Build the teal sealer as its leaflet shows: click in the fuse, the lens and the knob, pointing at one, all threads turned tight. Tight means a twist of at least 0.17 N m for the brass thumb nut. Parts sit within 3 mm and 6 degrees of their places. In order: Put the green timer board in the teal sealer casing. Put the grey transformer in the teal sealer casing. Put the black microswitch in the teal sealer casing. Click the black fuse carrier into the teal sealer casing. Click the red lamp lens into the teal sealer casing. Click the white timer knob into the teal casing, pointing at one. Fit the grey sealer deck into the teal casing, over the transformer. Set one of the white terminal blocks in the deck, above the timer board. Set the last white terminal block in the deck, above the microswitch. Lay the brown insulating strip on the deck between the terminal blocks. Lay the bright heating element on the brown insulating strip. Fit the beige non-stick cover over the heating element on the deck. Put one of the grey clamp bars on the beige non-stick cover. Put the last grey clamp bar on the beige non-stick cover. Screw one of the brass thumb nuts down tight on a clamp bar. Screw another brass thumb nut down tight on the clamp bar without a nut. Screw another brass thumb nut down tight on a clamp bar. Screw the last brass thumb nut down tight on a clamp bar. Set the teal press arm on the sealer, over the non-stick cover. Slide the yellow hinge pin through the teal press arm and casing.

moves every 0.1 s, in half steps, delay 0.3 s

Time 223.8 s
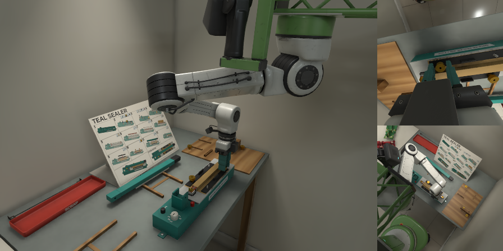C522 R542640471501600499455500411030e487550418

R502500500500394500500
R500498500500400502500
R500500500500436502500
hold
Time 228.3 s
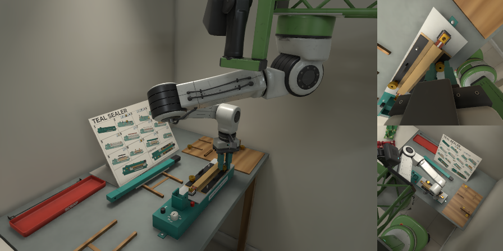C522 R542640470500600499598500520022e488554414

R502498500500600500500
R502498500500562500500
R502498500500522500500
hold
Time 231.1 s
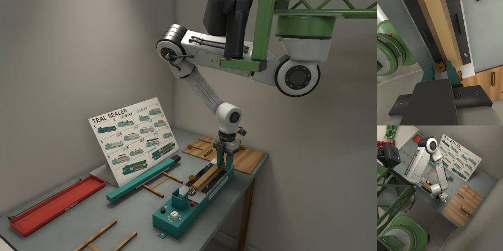C522 R542640471500600500428500570031e491518455

hold
R500500500500456500500
R500500500500414500500e474544432
R500500498500394500500
R500500500500394500500
R500500500500394500500
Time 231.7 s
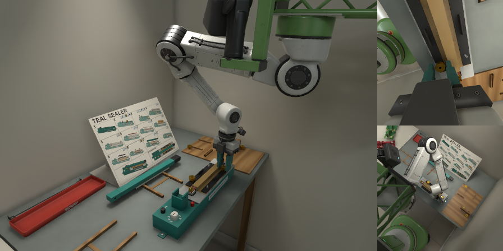C522 R542640471500600500421500561030e490520453

R500498500500394502500
R500500500500394502500
R502500500500394500500
R500500500500394500500
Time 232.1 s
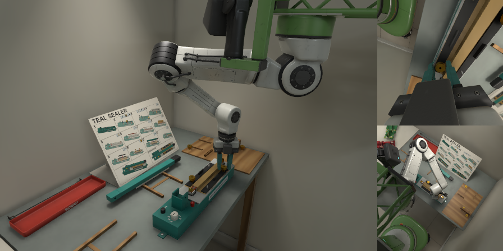C522 R542640471501600499401501487030e485532437

R500500500500394502500
R500500500500394502500
R502500500500394500500
R500500500500394500500
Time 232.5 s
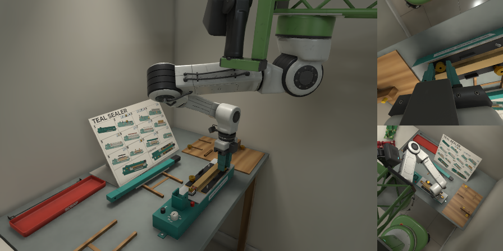C522 R542640471501600499439500421030e486544423

R500500500500394502500
R500500500498394502500
R502500500500400500500
R500500500500436500500
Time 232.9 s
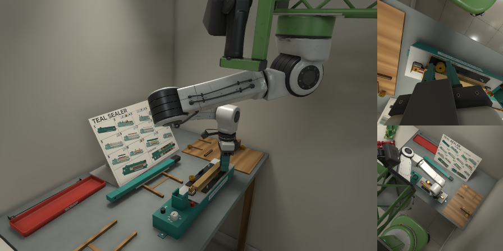C522 R542640471501600500513500401030e490558411

hold
hold
hold
R500500498500456502500
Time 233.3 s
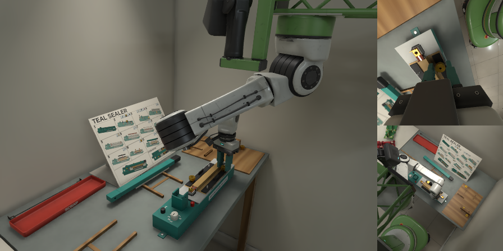C522 R542640471501600500571499430030e496571403

R500500500500412502500
R502498500500394500500
R502498500500402500484
R500500500500438500500
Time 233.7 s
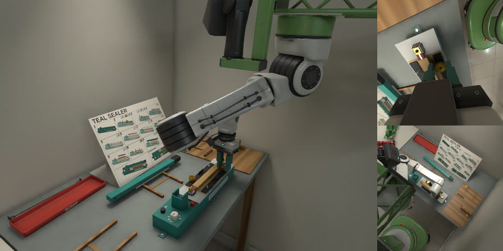C522 R542640471500600499579500439030e497573402

hold
hold
hold
R500500500500500500500
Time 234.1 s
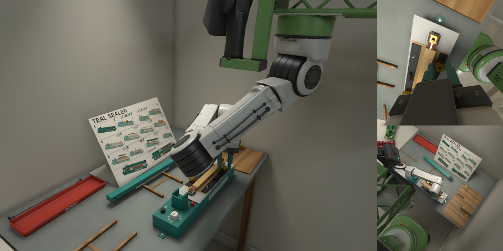C522 R543640471501600500600499500029e507585396

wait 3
R500500500500542500490
R500500500500586500500
R500500500500604500500
R500500500500604500500
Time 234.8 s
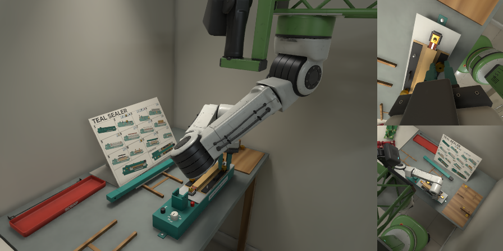C522 R542640471501600500600499502022e507585396

R500500500500604500500
R500500500500604500500
R500500500500604500500e467438542
R500500500500604500500
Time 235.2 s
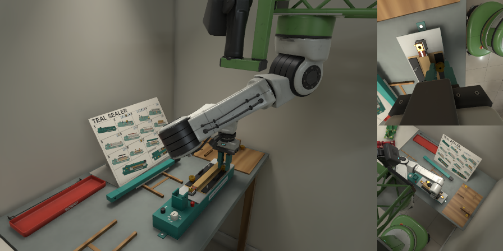C522 R542640471501600500579499438022e497572402

R500500500500604500500
R500500500500604500500
R500500500500604500500
R500500500500604500500
